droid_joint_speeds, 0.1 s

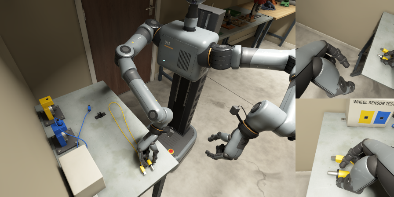R joints 88 8 -89 66 -129 65 -46, 570 204 23, 17 46 -87, 83 -55 -13, 10, tips 17 28 124, 25 65 125, 6 44 75, -13 40 67. L joints 95 126 -108 110 -61 56 -141, 440 387 195, -8 -64 -77, -76 -46 46, 19, tips 17 -22 124, 26 -71 125, 6 -44 75, -13 -40 67. Torso joints 598. Base. Camera 881 416 769, -57 -45 -69, -65 75 5

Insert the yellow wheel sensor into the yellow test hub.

[0.00, -0.01, 0.00, -0.01, 0.00, 0.00, 0.00, 0.89, 0.000, 0.000, 0.000, 0.000, 0.000, 0.000, 0.000, 0.000, 0.000, 0.000, 0.000, 0.000, 0.00, 0.00, -0.01, -0.01, 0.01, 0.00, -0.01, 0.80, 0.000, 0.000, 0.000, 0.000, 0.000, 0.000, 0.000, 0.000, 0.000, 0.000, 0.000, 0.000, 0.000, 0.000, 0.000, 0.00]
